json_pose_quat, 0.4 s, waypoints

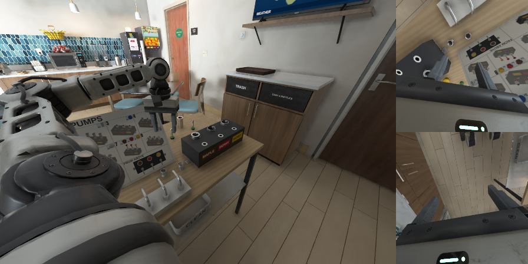R 311 -257 445, 0 0 -100, 0 100 0, 110. L 298 474 216, -4 -3 -100, -67 74 1, 62. Base. Head 48 32. Camera 100 66 478, 57 63 -54, 74 -67 0
{"right": {"position": [0.311, -0.257, 0.445], "rotation": [0.000, 0.000, -1.000, 0.000], "gripper": 0.110}, "left": {"position": [0.298, 0.474, 0.216], "rotation": [0.025, 0.359, -0.933, 0.006], "gripper": 0.062}, "base": [0.000, 0.000, 0.000], "head": [0.836, 0.566]}

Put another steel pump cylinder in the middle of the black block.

{"left": {"position": [0.187, 0.509, 0.256], "rotation": [0.058, 0.133, -0.989, 0.008]}, "head": [0.833, 0.566]}
